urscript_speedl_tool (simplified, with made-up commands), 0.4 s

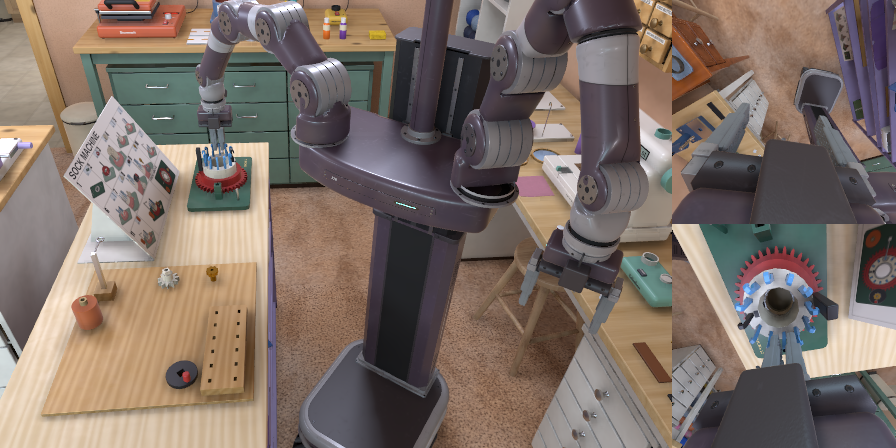R -335 801 1396, 0 100 0, -100 0 -8, 10. L 359 583 546, 0 100 0, -85 0 53, 94. Base. Camera 1738, 2 62 79, 100 -3 0

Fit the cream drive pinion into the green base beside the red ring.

right: speedl(in_tool([0.000, 0.000, -0.048, 0.00, 0.00, 0.00]), a=5)
right: rq_move(227)
left: speedl(in_tool([0.000, 0.000, 0.000, 0.00, 0.00, 0.00]), a=5)
left: rq_move(0)
set_base([0.000, 0.000, 0.000])
